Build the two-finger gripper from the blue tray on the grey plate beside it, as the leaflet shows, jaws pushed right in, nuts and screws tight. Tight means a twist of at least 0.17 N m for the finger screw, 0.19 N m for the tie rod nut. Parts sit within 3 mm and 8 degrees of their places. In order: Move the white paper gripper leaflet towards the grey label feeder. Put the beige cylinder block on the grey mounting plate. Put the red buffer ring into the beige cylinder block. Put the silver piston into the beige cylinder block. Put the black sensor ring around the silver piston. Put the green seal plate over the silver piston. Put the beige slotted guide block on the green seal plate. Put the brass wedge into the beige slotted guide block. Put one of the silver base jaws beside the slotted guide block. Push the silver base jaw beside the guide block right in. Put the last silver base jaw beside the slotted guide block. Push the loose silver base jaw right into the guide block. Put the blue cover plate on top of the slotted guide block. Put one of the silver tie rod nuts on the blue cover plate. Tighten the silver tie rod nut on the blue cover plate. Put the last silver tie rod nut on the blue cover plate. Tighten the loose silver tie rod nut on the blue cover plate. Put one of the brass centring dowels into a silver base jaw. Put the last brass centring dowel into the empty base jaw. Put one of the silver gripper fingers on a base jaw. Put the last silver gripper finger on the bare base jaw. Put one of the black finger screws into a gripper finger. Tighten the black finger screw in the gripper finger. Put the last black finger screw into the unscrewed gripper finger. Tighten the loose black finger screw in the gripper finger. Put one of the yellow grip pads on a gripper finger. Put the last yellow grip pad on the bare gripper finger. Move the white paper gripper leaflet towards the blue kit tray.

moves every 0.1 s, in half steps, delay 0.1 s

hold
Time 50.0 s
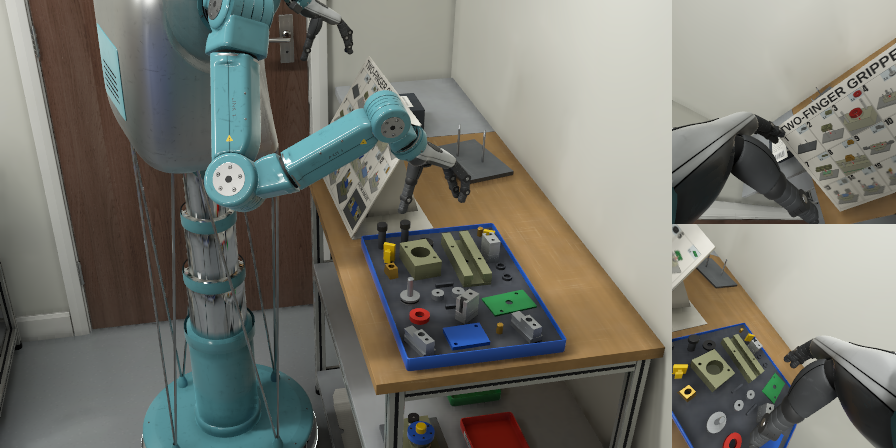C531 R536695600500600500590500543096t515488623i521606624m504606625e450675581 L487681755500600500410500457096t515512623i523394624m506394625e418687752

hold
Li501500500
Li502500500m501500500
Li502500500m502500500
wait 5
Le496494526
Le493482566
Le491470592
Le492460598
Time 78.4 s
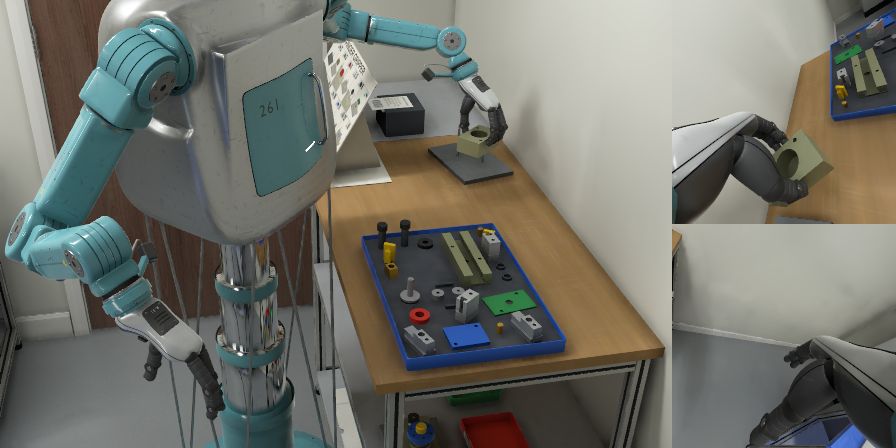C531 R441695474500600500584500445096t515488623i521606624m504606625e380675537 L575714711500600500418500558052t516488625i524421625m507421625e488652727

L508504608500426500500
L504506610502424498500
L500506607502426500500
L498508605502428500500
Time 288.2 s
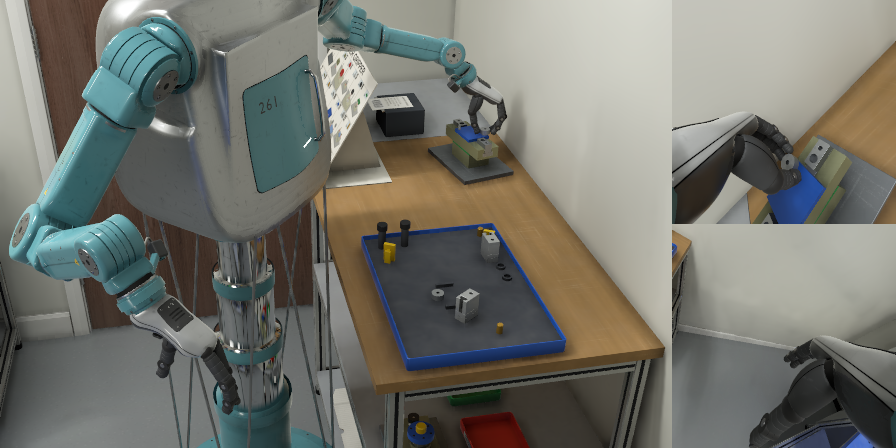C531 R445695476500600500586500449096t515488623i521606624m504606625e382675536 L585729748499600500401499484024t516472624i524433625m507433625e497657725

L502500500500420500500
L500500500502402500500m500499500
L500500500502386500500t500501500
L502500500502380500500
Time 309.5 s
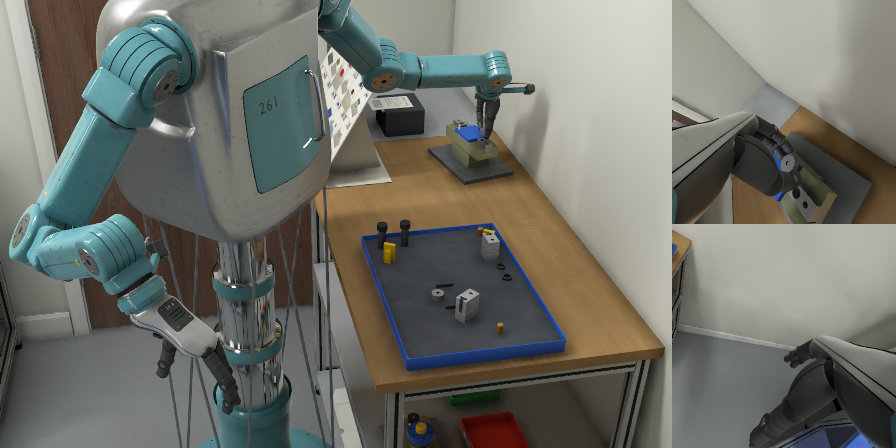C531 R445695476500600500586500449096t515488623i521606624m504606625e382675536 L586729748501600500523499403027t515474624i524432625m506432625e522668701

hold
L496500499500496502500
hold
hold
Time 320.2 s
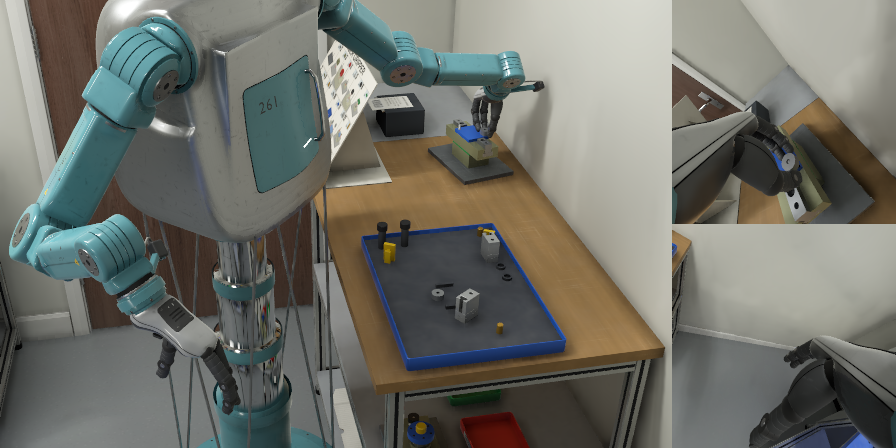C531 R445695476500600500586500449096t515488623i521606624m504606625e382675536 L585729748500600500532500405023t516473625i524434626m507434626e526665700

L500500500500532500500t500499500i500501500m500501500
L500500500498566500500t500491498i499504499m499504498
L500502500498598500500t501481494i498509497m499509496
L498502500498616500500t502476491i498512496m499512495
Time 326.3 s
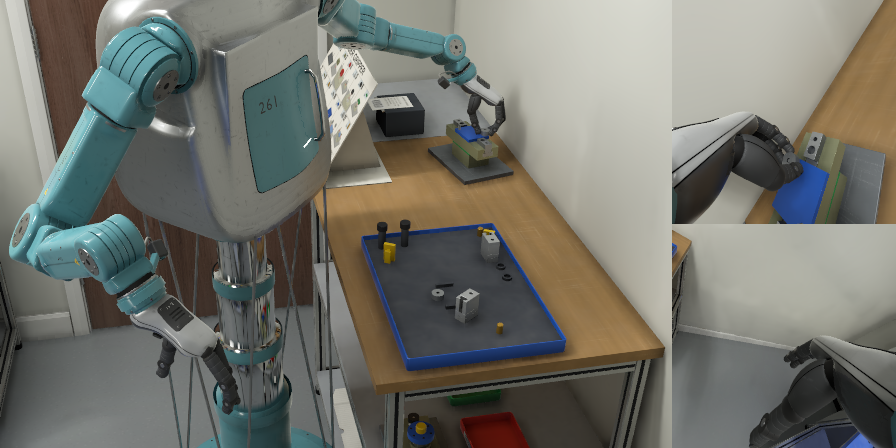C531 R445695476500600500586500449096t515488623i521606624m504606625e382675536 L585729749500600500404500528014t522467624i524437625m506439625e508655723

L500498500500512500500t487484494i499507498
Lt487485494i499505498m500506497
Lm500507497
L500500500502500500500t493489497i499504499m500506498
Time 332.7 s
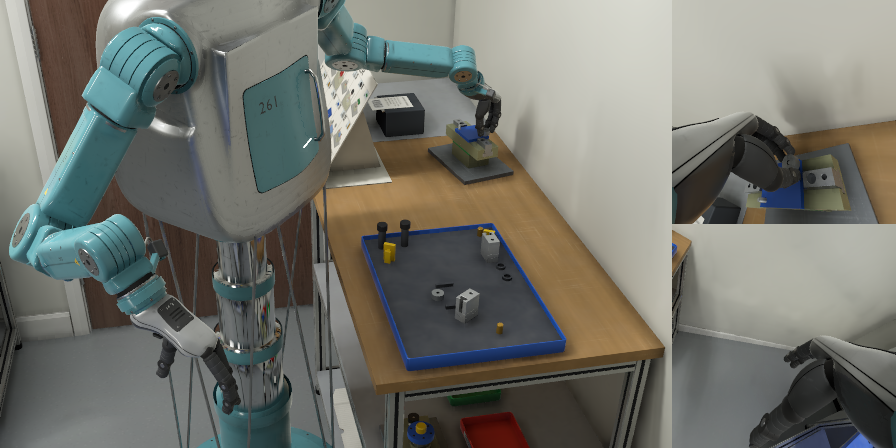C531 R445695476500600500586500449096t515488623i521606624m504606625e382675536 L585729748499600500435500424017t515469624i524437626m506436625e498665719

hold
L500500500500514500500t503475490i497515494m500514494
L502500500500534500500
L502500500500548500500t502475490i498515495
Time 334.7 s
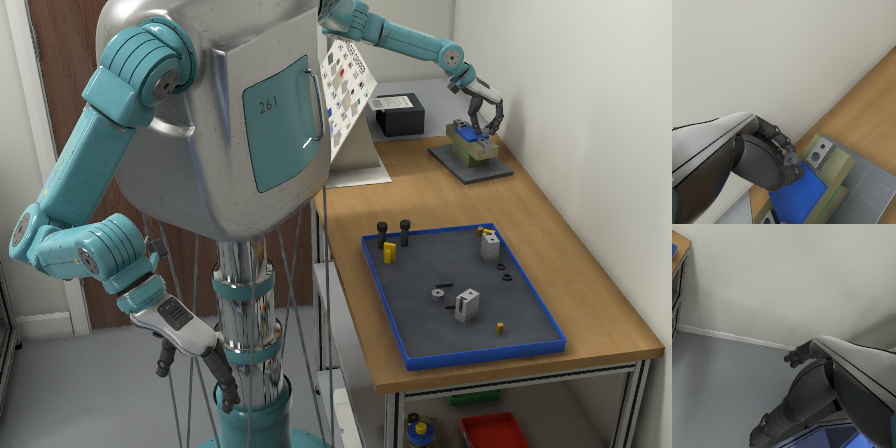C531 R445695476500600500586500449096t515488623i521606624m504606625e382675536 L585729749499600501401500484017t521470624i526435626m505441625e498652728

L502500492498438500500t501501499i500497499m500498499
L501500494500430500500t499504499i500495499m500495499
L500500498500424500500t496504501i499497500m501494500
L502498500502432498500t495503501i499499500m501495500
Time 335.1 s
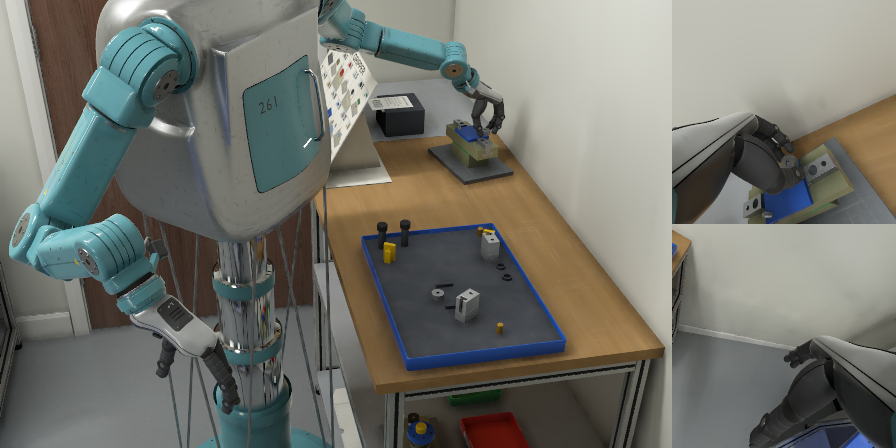C531 R445695476500600500586500449096t515488623i521606624m504606625e382675536 L585729748499600499422499438027t520474624i525431626m506433625e497660724

L502498500502458498500t496501501i499501500
Lt497500500m500500501
hold
Lm500501500
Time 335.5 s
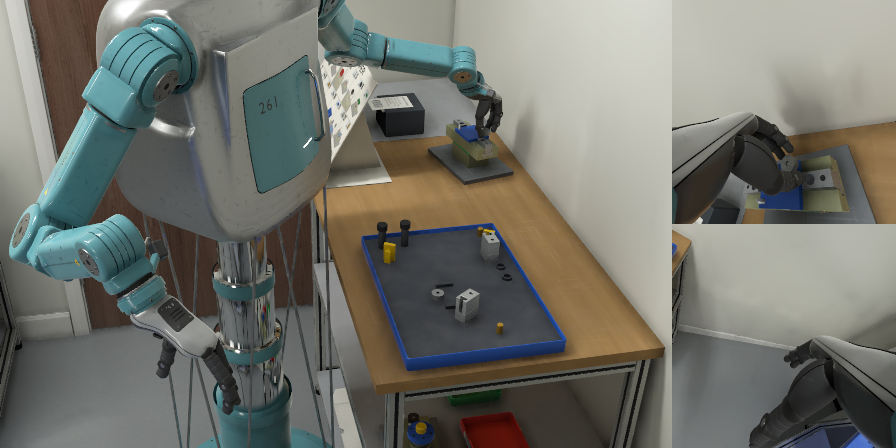C531 R445695476500600500586500449096t515488623i521606624m504606625e382675536 L585729748500600500434500424028t516475624i524432626m506431626e498663721

Lt499499500i499502500m500502500
Lt499495500i499506500m500505500
Lm500505500
Lt500495500i500506500m500505500
Lt500498500i500506500m500501500
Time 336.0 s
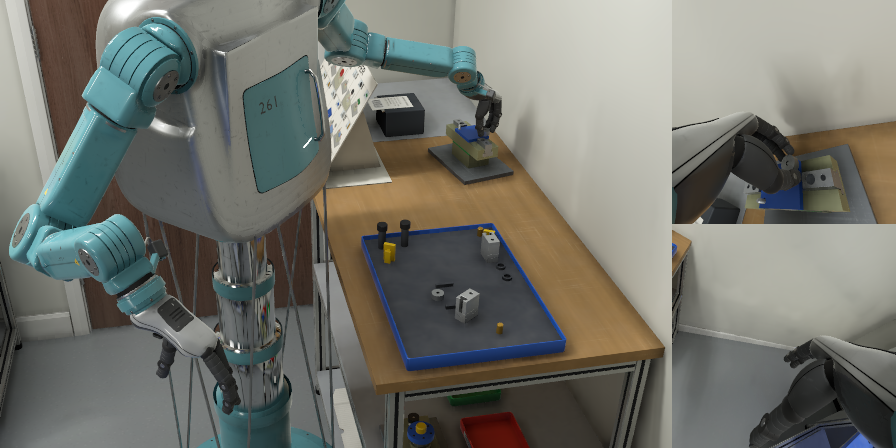C531 R445695476500600500586500449096t515488623i521606624m504606625e382675536 L585729748500600500434500425021t515471624i523436626m506435626e498663721

Lt501491498i499505499m500505498
Lt502477492i498511496m500512495
Lt504468486i497515493m499516492
Lt503474490i498512495m499513494
L498500502500514500500
L498500502500532500500t503473489i498514495m500514494
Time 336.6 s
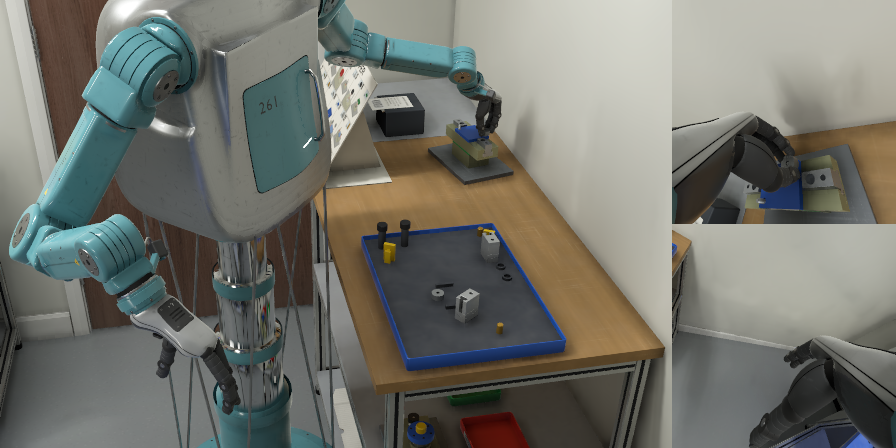C531 R445695476500600500586500449096t515488623i521606624m504606625e382675536 L585729748500600500434500425016t515468624i523439625m506437625e498663721

L498500502500546500500t503471487i498515494
L500500500498554502500t502468485i497518493m500516493
L500500498498556502500t501466484i497519492m500516492e502452531
L500500498500556500500t499468484m500517492
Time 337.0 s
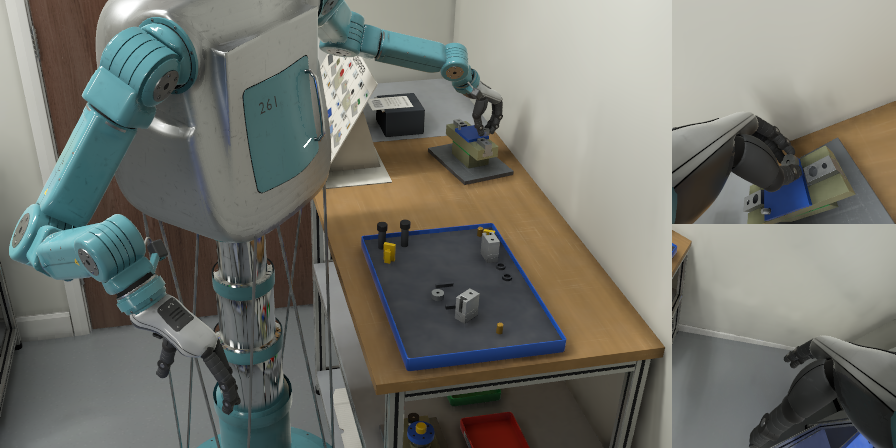C531 R445695476500600500586500449096t515488623i521606624m504606625e382675536 L585729748499600500412499452014t520467624i524438625m505437625e496655727

L498500498500556500500t497471487i497516494m500515493
L498500498500554500500t496469485i497516493m500517492
L498498500500540500500t495469485
Lt493470485
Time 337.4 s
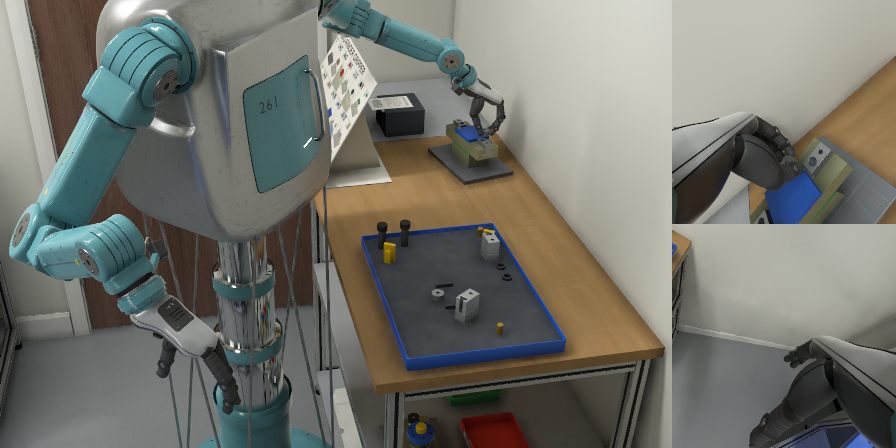C531 R445695476500600500586500449096t515488623i521606624m504606625e382675536 L585730748500600500401500488010t522465623i524443624m507437625e499649729

Li497511495m498518491
hold
hold
L499498506500494500500t496481492i498507497m499512494
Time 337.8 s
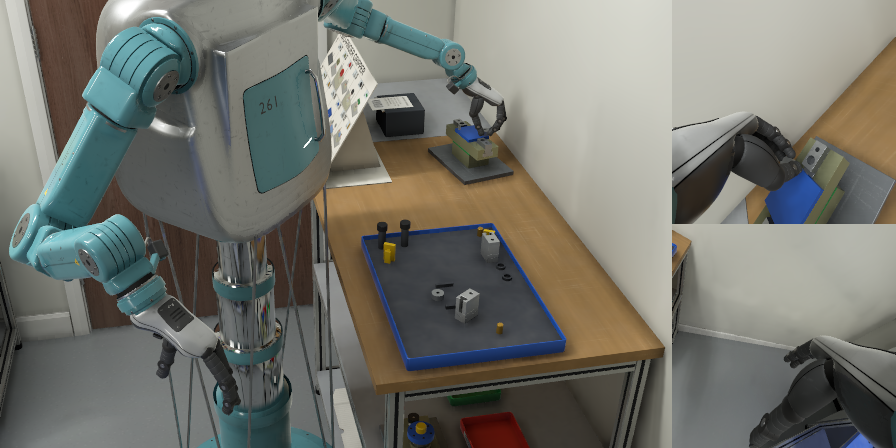C531 R445695476500600500586500449096t515488623i521606624m504606625e382675536 L585729747500600500400500493009t522464623i524443623m507437625e499650729

L498498508500486500500t499495499i500502500m500503499
L497498507500470500500t500501500i501500500m501500500e491498504
L497500506500454502500t500501500i500499500m500499500e485516495
L497502504500440502500t500501499i500499499m500499499
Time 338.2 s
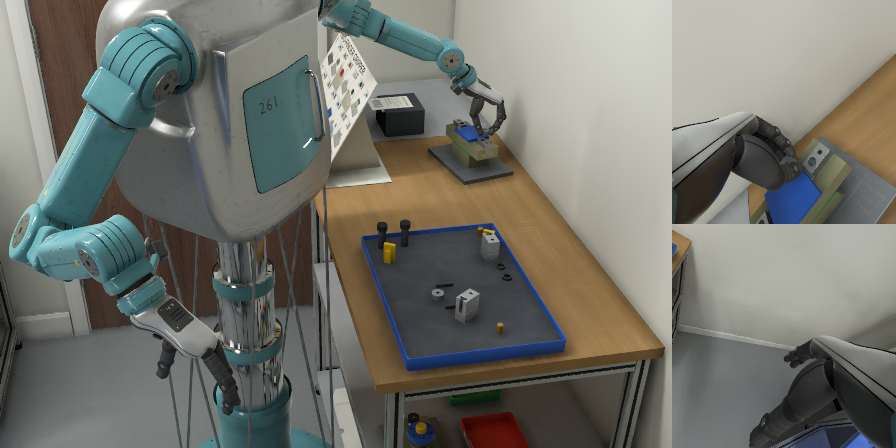C531 R445696476500600500586500449096t515488623i521606624m504606625e382675536 L585729748500600500402500478014t522467623i525441624m508435626e499649730

L497500506500430500500t500501499i499498499m500499499
L499500506502424500500t498505500i500495500m500497499
L499500504502426498500t495507501i499494501m499497500
L500498502502454498500t494506501i499493501
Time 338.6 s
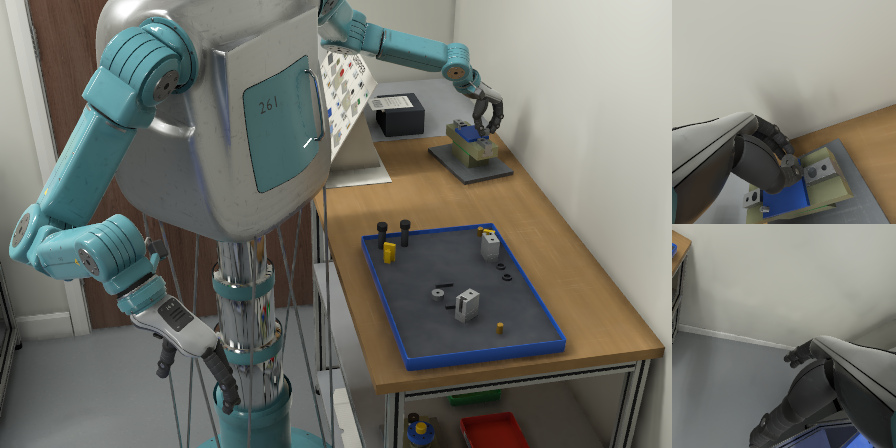C531 R445695476500600500586500449096t515488623i521606624m504606625e382675536 L585729748500600500429499430024t520472623i525435624m507431625e498660723

Li499495501m499501500
L500500500500498500500i500499501
Lm500501500
hold
Lt499496501i500505500m500504501
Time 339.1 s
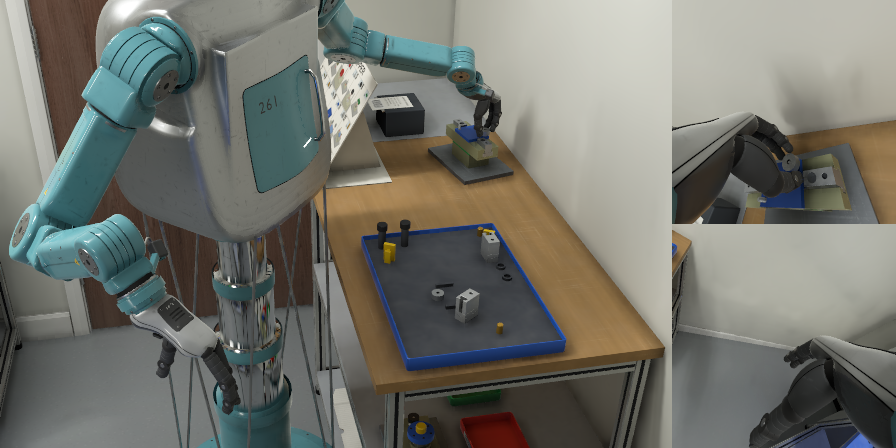C531 R445695476500600500586500449096t515488623i521606624m504606625e382675536 L585729748500600500434500425029t516475624i524431626m506432625e498662722

Lt499490501i500506500m500510501
Li500506500m500505500
Lt500495500i500506500
Lt501492497i499505498m500506497
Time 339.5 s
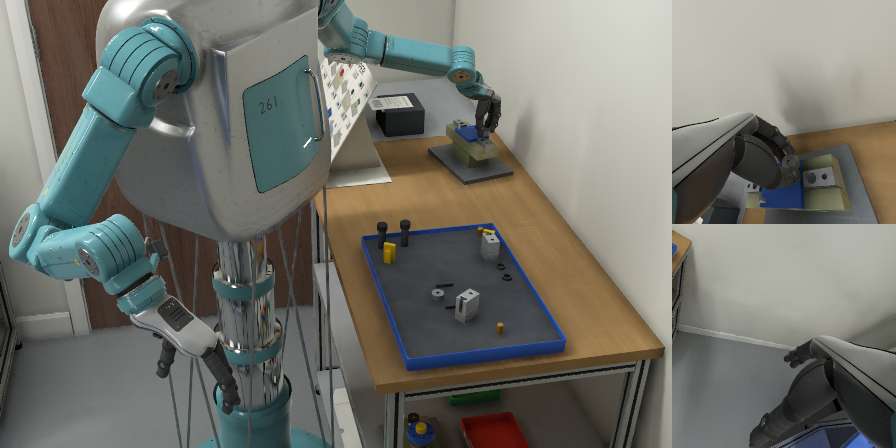C531 R445695476500600500586500449096t515488623i521606624m504606625e382675536 L585729748500600500434500425017t515469625i524437626m506437626e498661722

Lt502478492i498511496m499513495
Lt502475490i497512495m499514494
Lt503474490i498513496m499514494
L500498500500510500500t503474489i498513495
L502498498500528500500
L502498498500544500500
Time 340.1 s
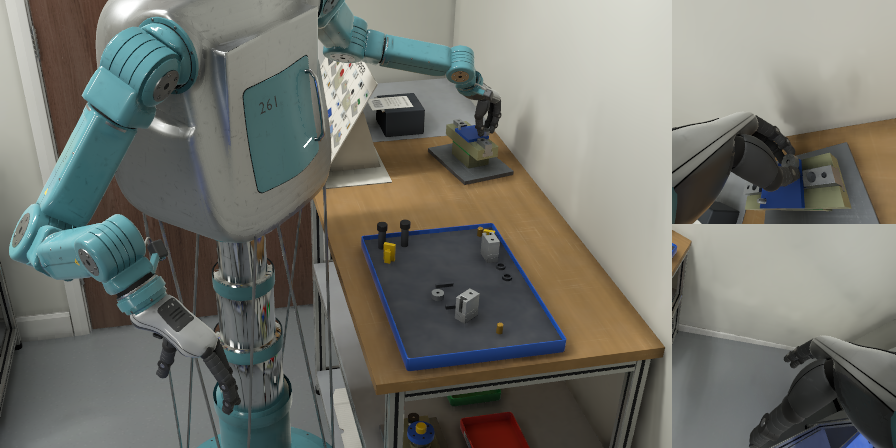C531 R445695476500600500586500449096t515488623i521606624m504606625e382675536 L585729748500600500430500428015t516468624i525438625m505438625e498661722

L502498498500552500500
L502500498500556500500t500471487i497516494m500514493
L502500498500556500500t499468485i496518493m500515492
L502498498498556500500t498465483i496519493m501517492
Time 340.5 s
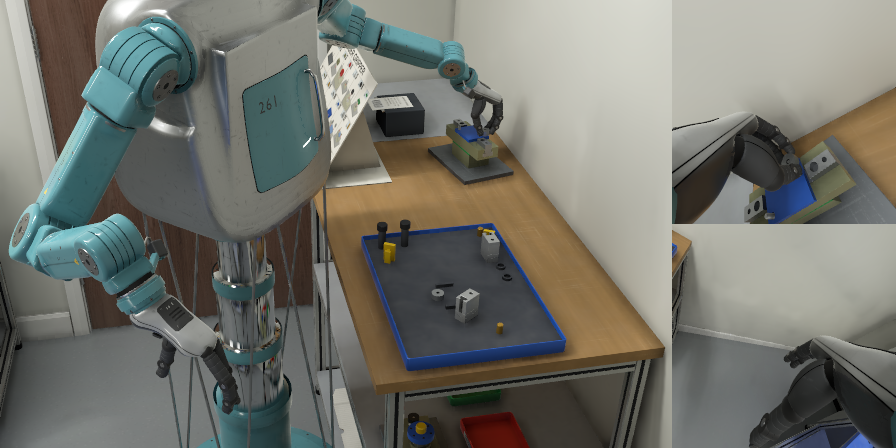C531 R445695476500600500586500449096t515488623i521606624m504606625e382675536 L585730749500600500409500459013t521467624i525437625m504440625e496655727

L502498498498554500500
L503498496500544500500t494466484i497520492m501515493
L501498496500524500500t491466483
hold
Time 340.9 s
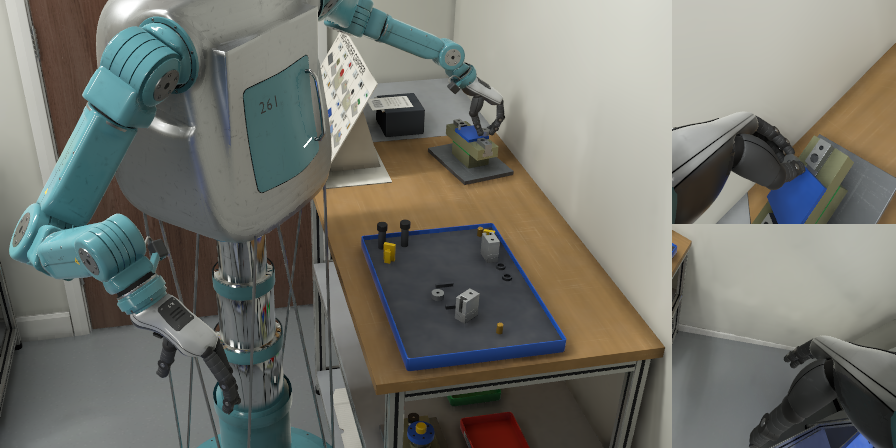C531 R445695476500600500586500449096t515488623i521606624m504606625e382675536 L585730749500600500400500491012t525466624i523438625m505441625e500649730

Lt488468484i498517493m500513493
hold
Lt492474489i498513495m501511495
L500498500500496500500t496490497i498504499m501505498
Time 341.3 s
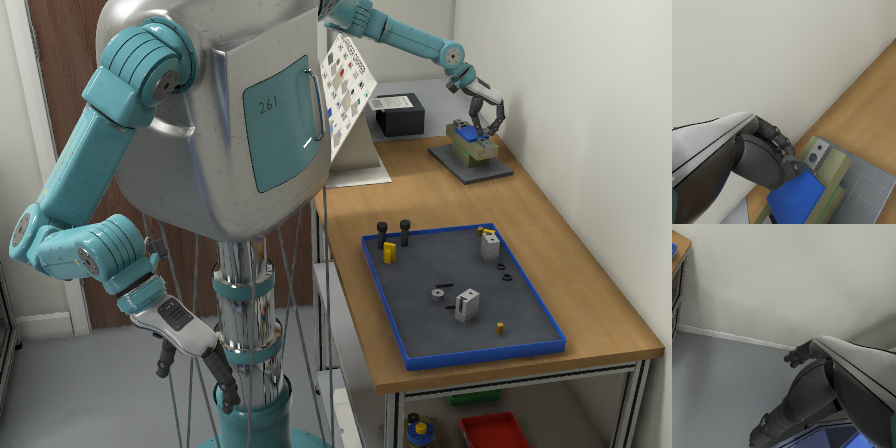C531 R445695476500600500586500449096t515488623i521606624m504606625e382675536 L585730748500600500400500492011t524466623i525439625m504440625e500649729

L500498500500488500500t501501500i499499501m500501500
L498498500500474502500t501501500i499498501m500500499e495492505
L498500498500458502500t501501500i499498500m500499500e488508500
L498502498500442500500t500501499i500498499m500499499
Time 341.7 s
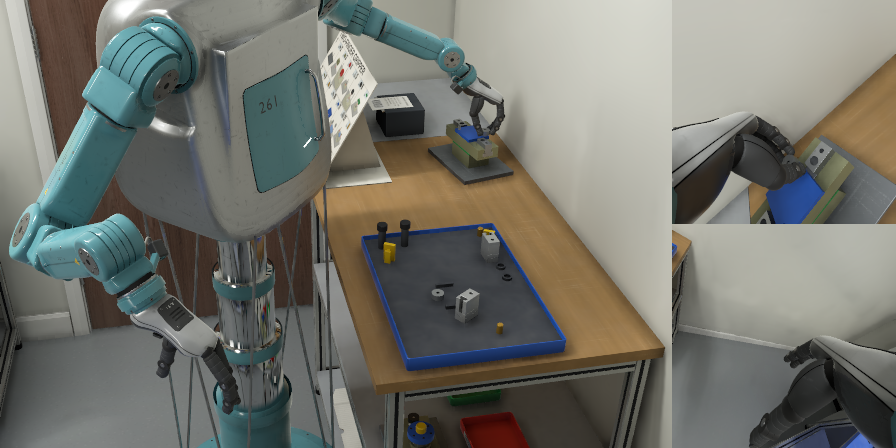C531 R445695476500600500586500449096t515488623i521606624m504606625e382675536 L585729748499600500403499474017t525468624i523436626m504437625e499649730

L498500500500428500500t499505499i500495499m500496499
L498500502502420500500t495506500i500494500m501495499
L497500504502420500500t493505501i500497500m501495500
L498500502502444500500t493502501m502497500
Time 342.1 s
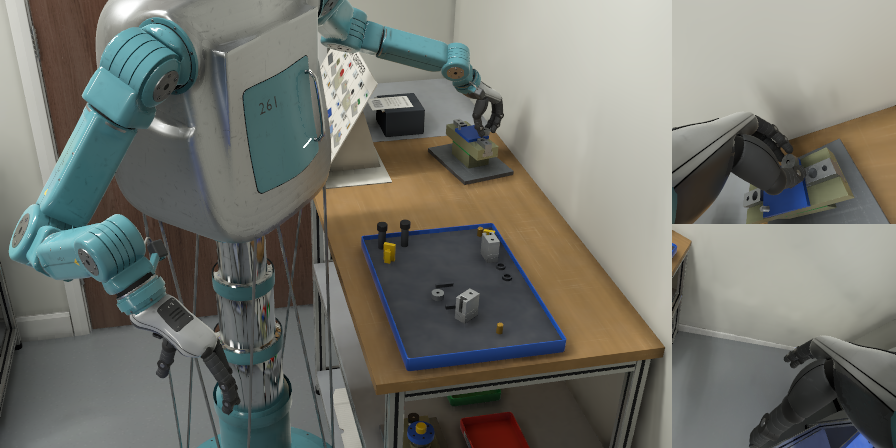C531 R445695476500600500586500449096t515488623i521606624m504606625e382675536 L585729748500600499430499428027t521474624i523431625m505432625e498659724

L498500500502476500500t495501501m501500501
hold
Lt498500500
hold
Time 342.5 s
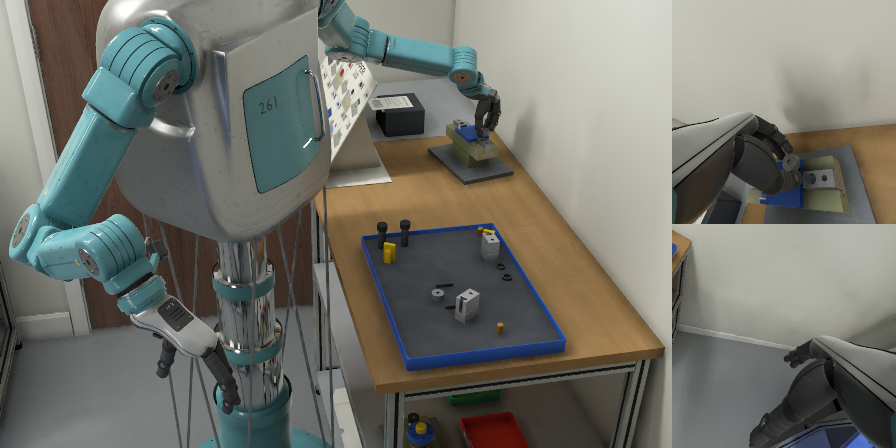C531 R445695476500600500586500449096t515488623i521606624m504606625e382675536 L585729748500600500438500421028t516475624i524431625m506432626e499661722

Lt499495500i500503501m500505500
Li500508501m500506500
Lt500495500i500510500m500506500
Lt500495500i500502500m500501500
Lt500496499i499505499m500503499
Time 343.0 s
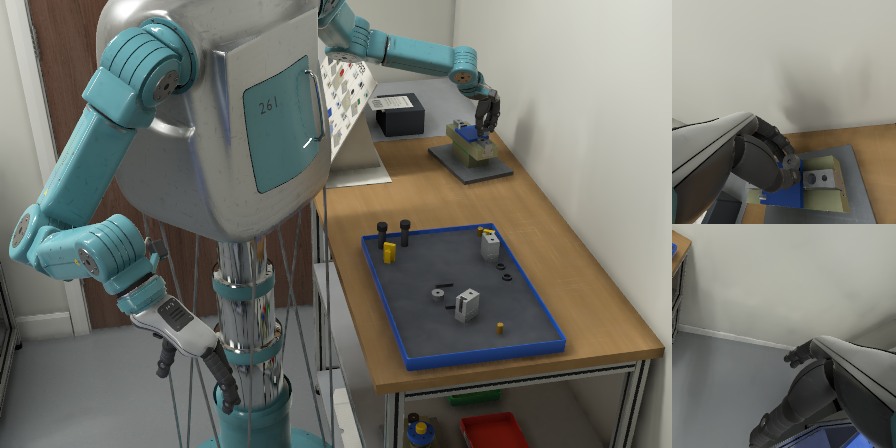C531 R445695476500600500586500449096t515488623i521606624m504606625e382675536 L585729749500600500438500421019t515471625i524436626m506437626e499661722

Lt502481494i498511496m500510496
Lt504469487i497519493m499516492
Lt504469486i497519493m499516492
L500500500500506500500t503475490i498515494m499513494
L500500502500524500500t503472488i497517494m500514494
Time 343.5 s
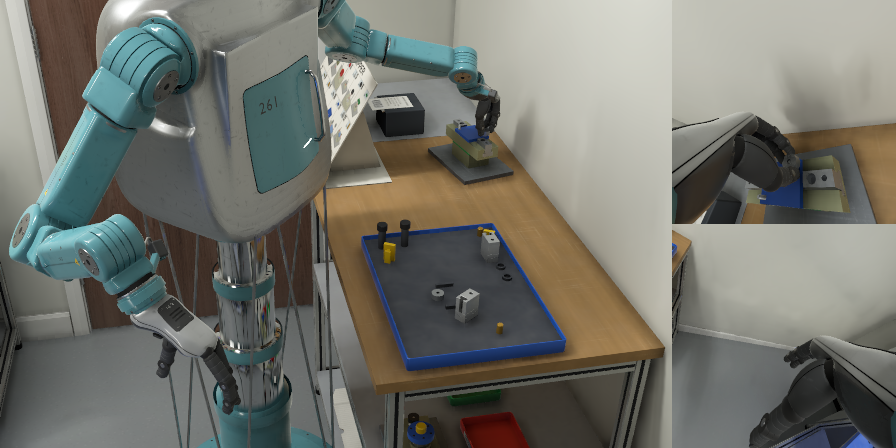C531 R445695476500600500586500449096t515488623i521606624m504606625e382675536 L585729748500600500437500422015t515468624i524437626m506438625e499661722

L500500502500542500500t503476490i497515494m500512494
L500500502500554500500t502475490i497515495
L502500500498560500500t500472488i497518494m499513494
L502500500498562500500t499469485i497520492m499514493
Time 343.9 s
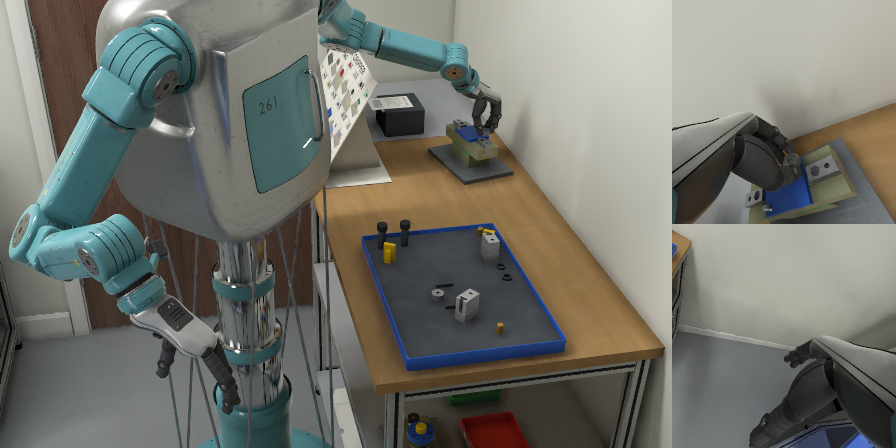C531 R445695476500600500586500449096t515488623i521606624m504606625e382675536 L584729749500600500414500449015t521468624i524436626m506440624e496655727

L502500498500560500500t497466483i496523491m500514493
L502500498500556500500
L502500498500550500500t492467484
L503498494500532500500t489467484i498525490m500510494
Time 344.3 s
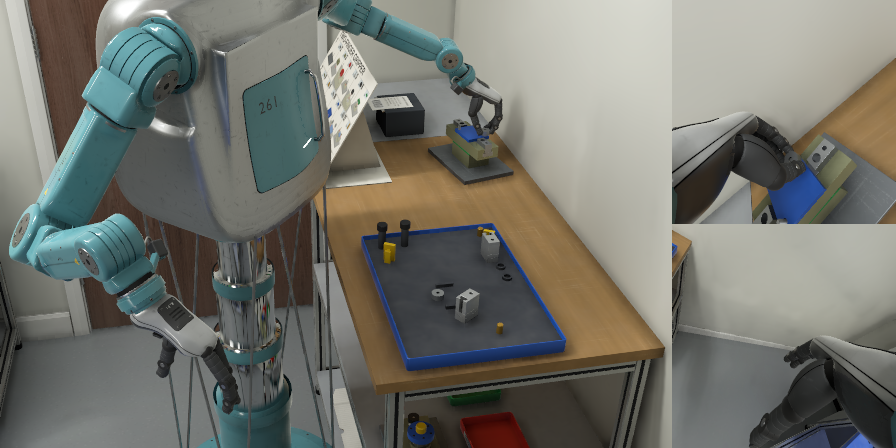C531 R445695476500600500586500449096t515488623i521606624m504606625e382675536 L584730750500600501401500487013t525467623i522435626m506443624e500648730

L503498493498514500500
Lt489467484i498525490m500508496
Lt488468485i496523491m500507496
hold
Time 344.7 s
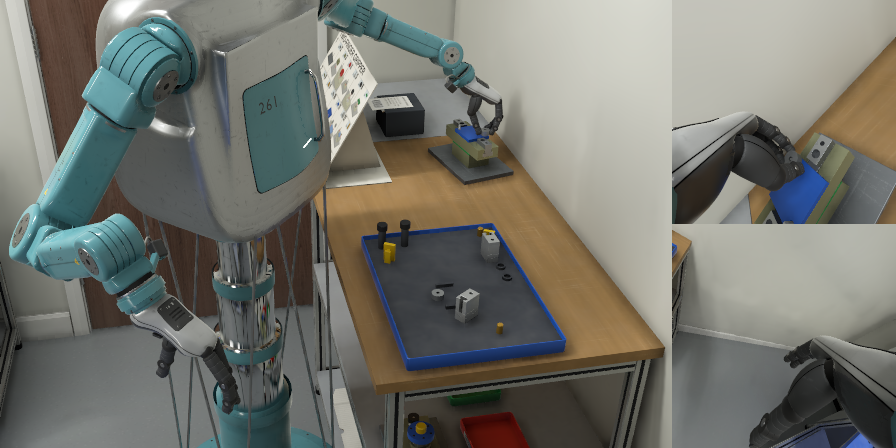C531 R445695476500600500586500449096t515488623i521606624m504606625e382675536 L585730750500600500400500492013t523467624i525435626m506444623e500649730

L503498493500508502500t488470486i495521492m500506497
L505498495500520502500t488471487i496521492
L505498495498530500500t488472487m501505497
L505498495498536500500m501504498
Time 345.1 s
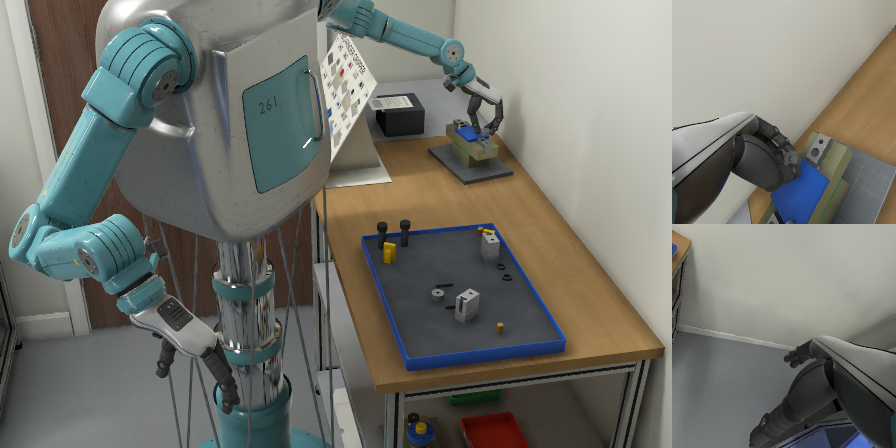C531 R445695476500600500586500449096t515488623i521606624m504606625e382675536 L585729750500600501400500503002t506459620i525437626m506447622e502651728

L500498490498530502500t512480492i496520493m500507497
L491500492500516502500t512488496i496515495
Lt510492498
L487504493497502504500t509494499i498512496m498511496
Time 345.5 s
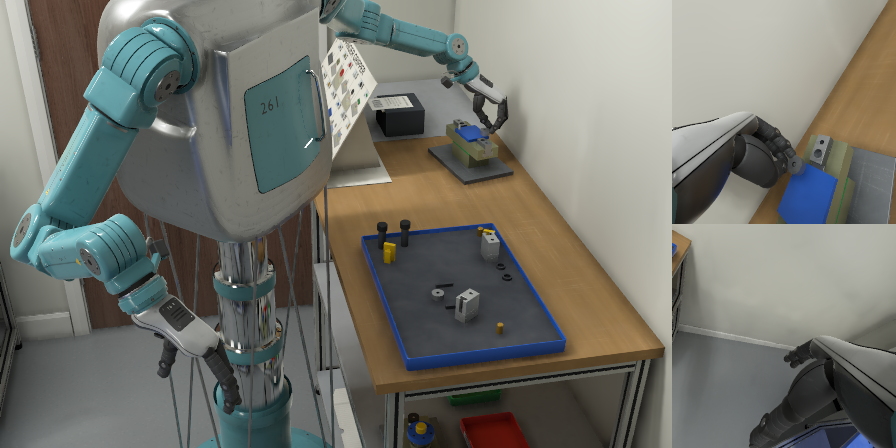C531 R445695476500600500586500449096t515488623i521606624m504606625e382675536 L587729750501600501401501517000t508450617i523442625m507442624e505653726

Lt509499501i499510497m499509497
Lt509503503i499508498m499507498
L487504495t508505503i499507498m500506498
L487500495t507508503i499503498m500503498
L487498495t506516505i500496499m500496499
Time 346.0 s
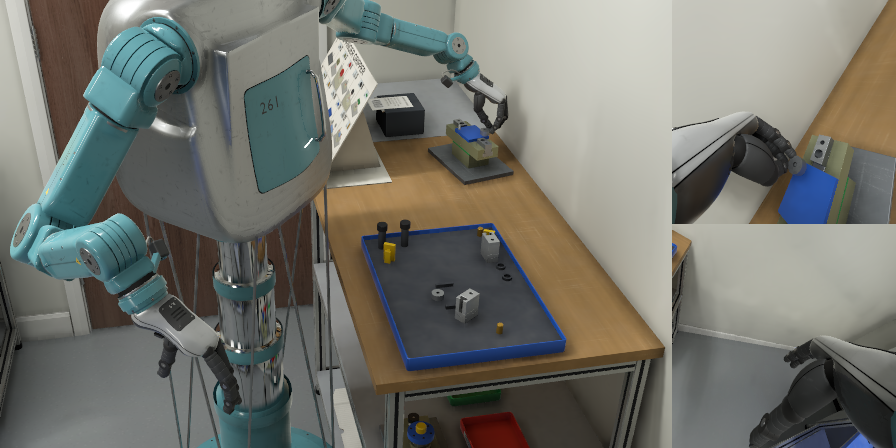C531 R446695476500600500586500449096t515488623i521606624m504606625e382675536 L587728750501600501401501517000t508451619i524442626m507442625e505652726

L487494495t505522505i500491499m500491500
L491494496t506521505i500491500m500490501
L494496499498494502500t507518503
L500498500500488500500t504507501
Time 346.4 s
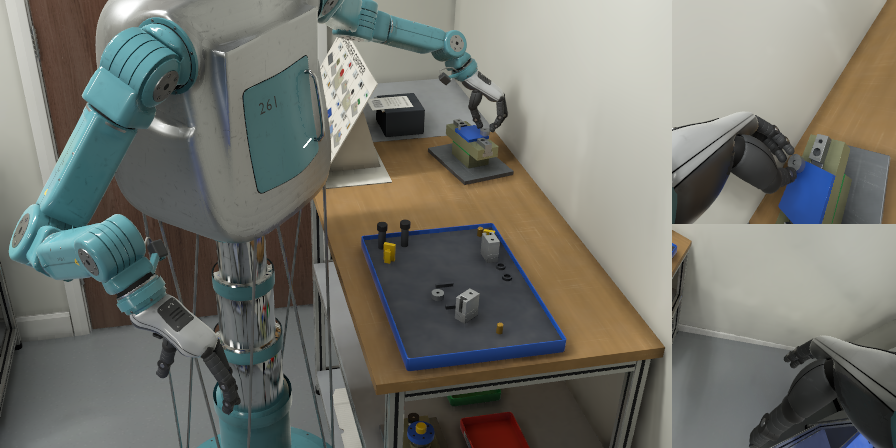C531 R445695476500600500586500449096t515488623i521606624m504606625e382675536 L585727750500600500401500517024t513472624i524433625m507433625e503651727

L498500502500472500500t501501500i499500500
L496500501500456502500t499498500
L496500497500450500500i500501500
L499502494498450500500e486488509
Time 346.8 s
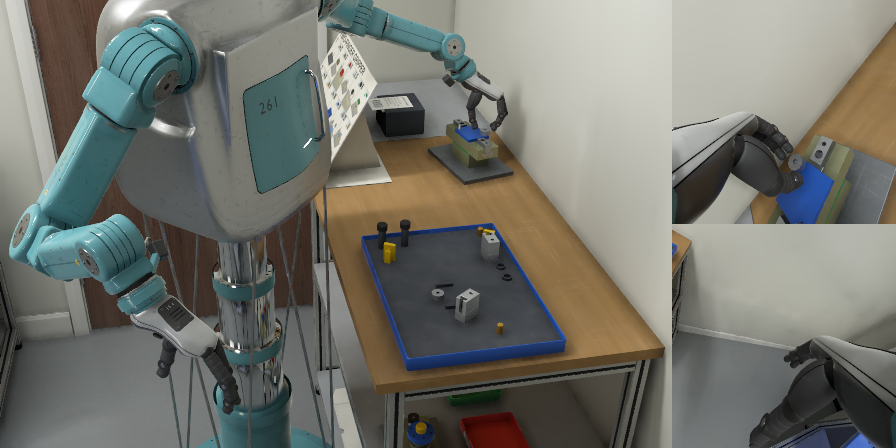C531 R445695476500600500586500449096t515488623i521606624m504606625e382675536 L585727750499600501400499493029t515476625i523432625m507432626e500646731

L499502496498450500500e479526494
L500500500500446500500
L498502502500430500500
L498504500500410498500
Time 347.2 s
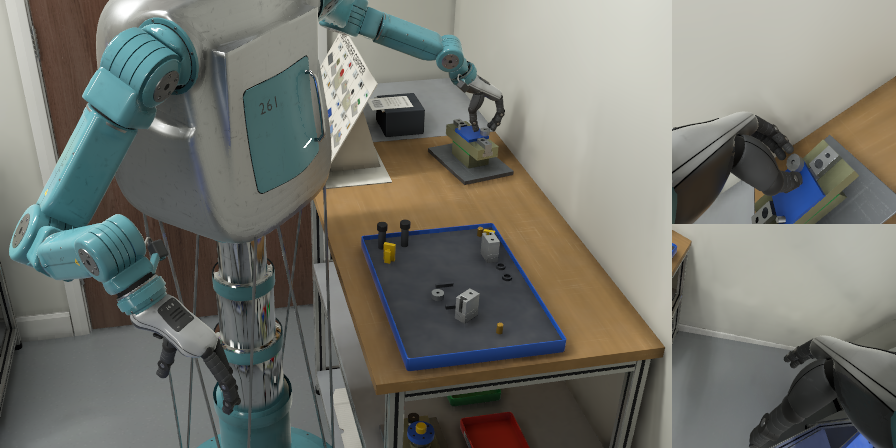C531 R445695476500600500586500449096t515488623i521606624m504606625e382676536 L584727749499600500410499456028t515475625i524432625m507432626e496653729

L498508500502402498500
L500508498502408500500
L500508498502434500500
L498506498502462500500
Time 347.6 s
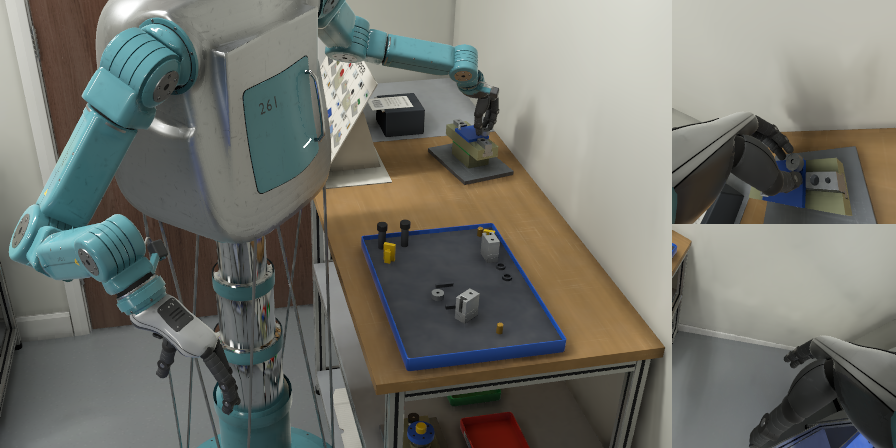C531 R445695476500600500586500449096t515488623i521606624m504606625e382676536 L584729749500600499455500411028t515475625i524432625m507432626e502664719

L498504500502484502500
L498502500500494502500
hold
L500502500500500500500
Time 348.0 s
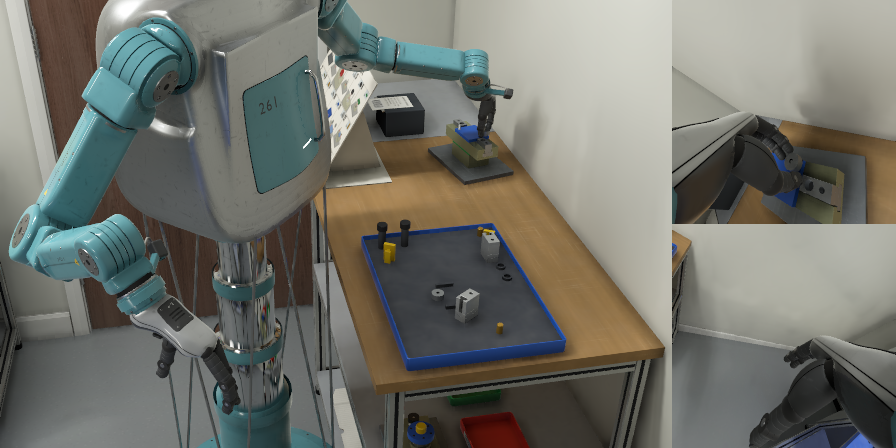C531 R445695476500600500586500449096t515488623i521606624m504606625e382675536 L584729749500600500466500406028t515475625i524432625m507432626e504664718

hold
L500500500t501487500i497509500
Lt502482499i498510500
Li498511499
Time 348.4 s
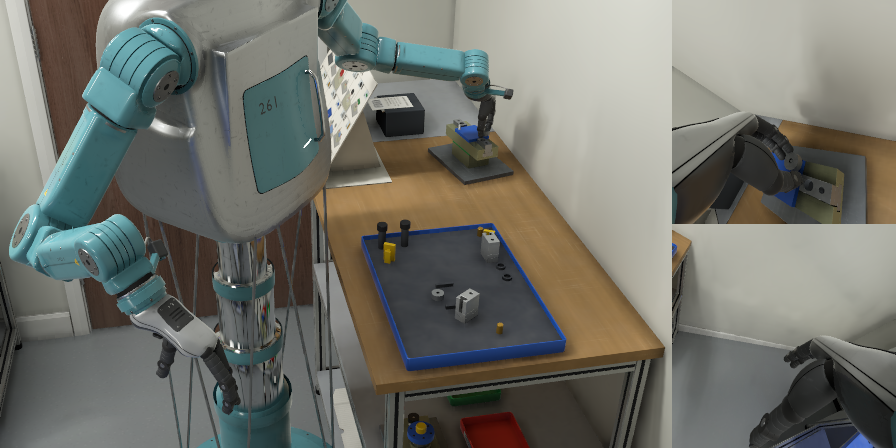C531 R445695476500600500586500449096t515488623i521606624m504606625e382676536 L584729749500600500466500406022t515470625i522435626m507432626e504664717

Lt504475494i498514497
Lt504470490i498516496
Lt504470490
Lt505470489
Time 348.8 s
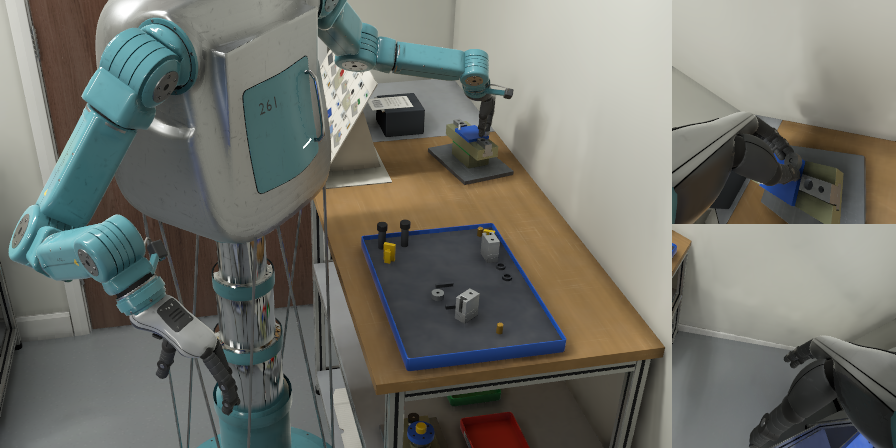C531 R445696476500600500586500449096t515488623i521606624m504606625e382676536 L584729748500600500466500406019t514467626i522434628m507432626e504664718

Lt505470489
Lt505470489
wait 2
L499502506500512500500
L498502508500526500500
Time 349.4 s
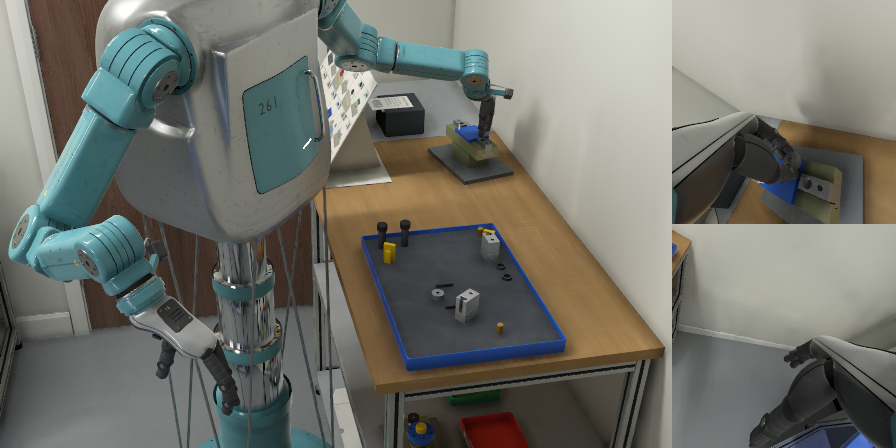C531 R445696476500600500586500449096t515488623i521606624m504606625e382676536 L584729748500600500463500407018t513465626i522433628m507432626e503664718

L498502508500532500500
L499502506500532500500
L501502506500532500500
L501502506500530500500
